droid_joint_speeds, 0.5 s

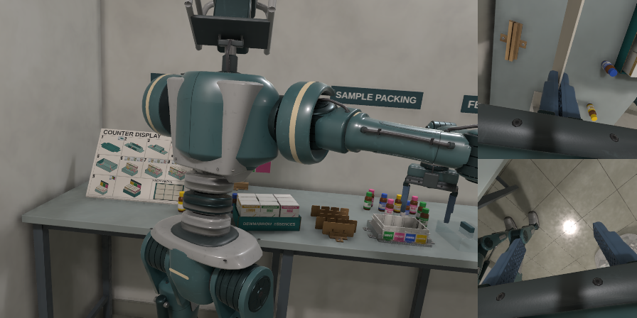R joints 112 98 -112 118 -92 91 -159, 318 -451 195, -1 0 -100, 0 -100 0, 90. L joints 102 40 -96 75 99 -94 -20, 551 254 280, 0 0 -100, -82 -57 0, 1. Torso joints 490. Base. Camera -642 -494 482, 81 54 -21, 57 -82 7

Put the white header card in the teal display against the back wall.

[0.00, 0.00, 0.00, 0.00, 0.00, 0.01, 0.00, 0.18, 0.08, -0.11, 0.01, 0.76, 0.11, 0.09, 1.02, 1.00, -0.002, 0.000, 0.000, 0.000]
